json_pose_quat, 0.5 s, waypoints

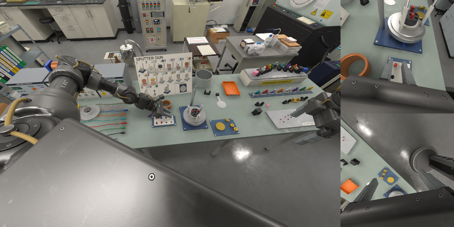R 479 -310 1182, 0 0 -100, -100 0 0, 110. L 505 214 912, 35 -64 -68, -88 -47 0, 24. Base. Camera 115 30 1546, 51 23 -82, 41 -91 0
{"right": {"position": [0.479, -0.310, 1.182], "rotation": [0.001, -0.708, 0.706, -0.002], "gripper": 0.110}, "left": {"position": [0.505, 0.214, 0.912], "rotation": [0.205, 0.787, -0.471, 0.342], "gripper": 0.024}, "base": [0.000, 0.000, 0.000]}

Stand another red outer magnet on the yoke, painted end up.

{"right": {"position": [0.480, -0.310, 1.181], "rotation": [0.001, -0.708, 0.706, -0.001]}, "left": {"position": [0.509, 0.209, 0.912], "rotation": [0.064, 0.809, -0.577, 0.093]}}
